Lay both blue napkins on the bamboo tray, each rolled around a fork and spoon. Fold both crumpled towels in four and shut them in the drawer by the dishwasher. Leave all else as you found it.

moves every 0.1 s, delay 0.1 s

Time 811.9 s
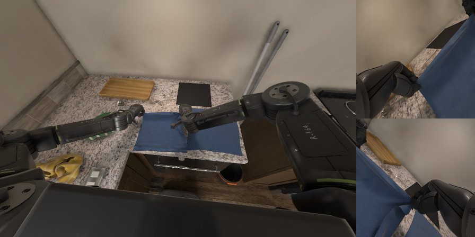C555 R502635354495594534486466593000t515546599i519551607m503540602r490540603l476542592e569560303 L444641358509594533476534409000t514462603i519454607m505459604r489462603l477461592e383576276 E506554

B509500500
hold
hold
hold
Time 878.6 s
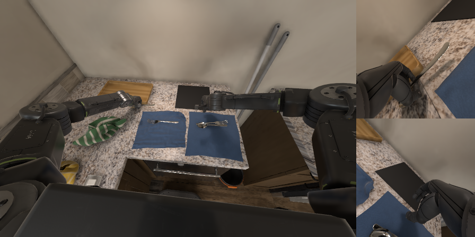C555 R533630361499600509500491600033t512516604i518562605m503562605r489563602l477564592e590554295 L433653383500600503486503401000t515466590i516457591m505463557r492465550l482467546e401573299 E506554

L525499497500501500500t500498499
L524499495500503500500
L523499495501506500500e508500506
L521499494501507500500l501499500
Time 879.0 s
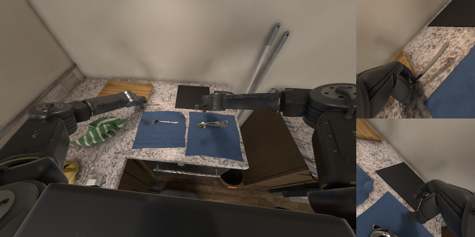C555 R533630361499600509500491600033t512516604i518562605m503562605r489563602l477564592e590554295 L441653383500600503485503401000t515466590i516457591m505463557r492465550l482467546e403574300 E506554

L519499493500509500500m500500499
L517499491500510500500i500503499
L515499489500511500500t500497499l500500499
L513499488500512500500i500503498r500500499
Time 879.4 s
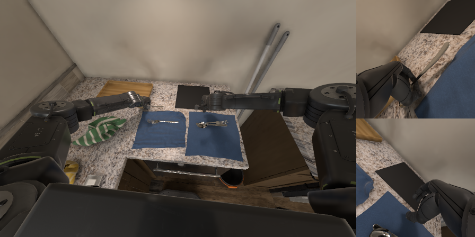C555 R533629361499600509500491600033t512516604i518562605m503562605r489563602l477564592e590554295 L447652381500600503476503403000t515466590i516457591m505463556r492465550l482466546e404574301 E506554

L512499488500513500500
L510499488500513500500
L508499488500512500500i501504498m500500499
L507499488500512500500
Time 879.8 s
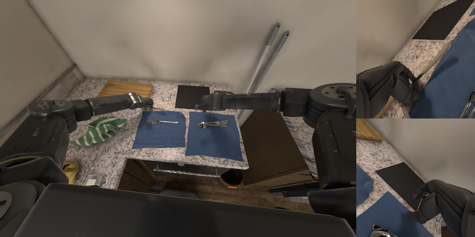C555 R533629361499600509500491600033t512516604i518562605m503562605r489563602l477564592e590554295 L451653378501600503462503407000t514466590i516457591m506463556r492465549l482466545e403573301 E506554

L507499488500512500500t501496498
L506499488499512500500r499500499
L506499488499512500500
L505499488500512500500l500499499e501490504
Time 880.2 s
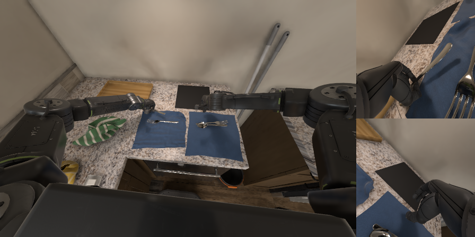C555 R533629361499600509500491600033t512516604i518562605m503562605r489563602l477564592e590554295 L453653374501600503450503414000t514466590i516457592m506463555r492465549l482466545e402571301 E506554

L505499488500512500500e500492502
L503499488500511500500m500499499e499494501
L502499489500510500500e499497500
L501498490500509499500
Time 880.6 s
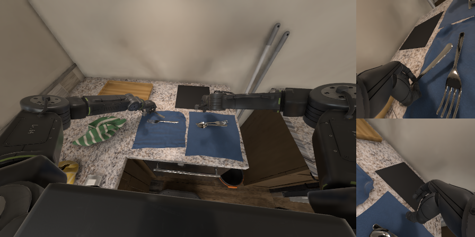C555 R533629361499600509500491600033t512516604i518562605m503562605r489563602l477564592e590554295 L455652371501600503439503421000t514466590i516457592m506463555r491465548l482465544e402568302 E506554

L501498492500507499500
L501499493
L501499495500502500500
L501499497
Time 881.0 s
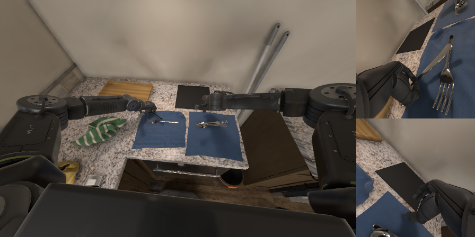C555 R533630361499600509500491600033t512516604i518562605m503562605r489563602l477564592e590554295 L455652369502600503432504427000t514466590i516457592m506462554r491465548l482465544e401568301 E506554

hold
hold
hold
L501499498
